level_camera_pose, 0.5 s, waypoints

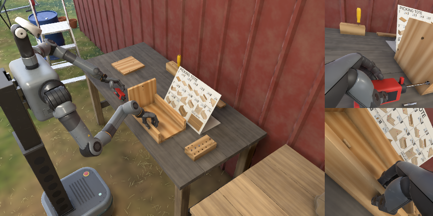R -93 1192 1197, 15 97 -21, 82 0 58, 11, tips 16 33 123, 25 60 125, 6 60 124, -14 60 121. L -340 1181 1556, 40 69 -60, -81 -3 -58, 30, tips 17 -25 122, 26 -69 125, 6 -76 125, -15 -73 121. Base. Camera 2048, -1 66 76, 100 1 0
R477798549515597479582500558011t500500500i500500500m500500500r500500500 L415795639540569440419497442030t500500500i500500500m500500500r500500500 B500500500

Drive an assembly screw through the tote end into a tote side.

R476798550515597479581500558001t510549468i497468483m500483491r501491497 L416795637541569440418499443016t503455479i498526490m500526488r498509498
